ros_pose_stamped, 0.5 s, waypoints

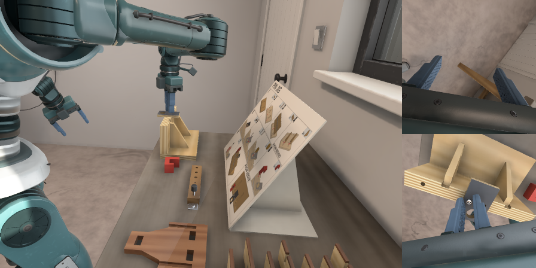R 486 -39 977, 0 -1 -100, -33 -95 1, 15. L 299 316 861, 49 9 -87, 83 -36 43, 88. Base. Camera -146 -682 1240, 73 57 -37, 63 -78 5
right_pose: {position: {x: 0.4865, y: -0.0394, z: 0.9772}, orientation: {x: 0.986, y: -0.165, z: 0.000, w: 0.003}}
right_gripper: {position: 0.0150}
left_pose: {position: {x: 0.2986, y: 0.3159, z: 0.8610}, orientation: {x: 0.789, y: 0.558, z: 0.234, w: 0.107}}
left_gripper: {position: 0.0883}
base: {forward: 0.0000, left: 0.0000, turn_left: 0.000}

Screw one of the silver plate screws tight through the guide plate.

right_pose: {position: {x: 0.4862, y: -0.0391, z: 0.9774}, orientation: {x: 0.948, y: 0.318, z: 0.000, w: 0.005}}
left_pose: {position: {x: 0.2988, y: 0.3158, z: 0.8608}, orientation: {x: 0.790, y: 0.555, z: 0.239, w: 0.102}}
